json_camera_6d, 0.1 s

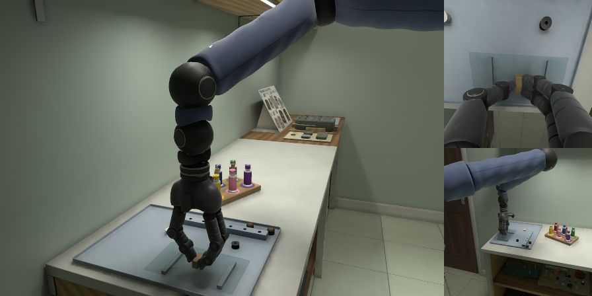R -53 230 711, 1 97 26, 93 9 -37, 8, tips 0 -15 176, 15 16 177, -15 16 177. Base. Camera 450, -1 -97 -26
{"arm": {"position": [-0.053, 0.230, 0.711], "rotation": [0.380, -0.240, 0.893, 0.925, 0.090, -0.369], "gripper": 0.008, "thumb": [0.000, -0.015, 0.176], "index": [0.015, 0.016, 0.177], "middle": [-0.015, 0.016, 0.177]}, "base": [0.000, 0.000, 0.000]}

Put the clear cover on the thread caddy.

{"arm": {"position": [-0.053, 0.214, 0.709], "rotation": [0.363, -0.241, 0.900, 0.932, 0.085, -0.353], "gripper": 0.000, "thumb": [0.000, 0.002, 0.168], "index": [0.015, 0.003, 0.173], "middle": [-0.015, 0.003, 0.173]}, "base": [0.000, 0.000, 0.000]}
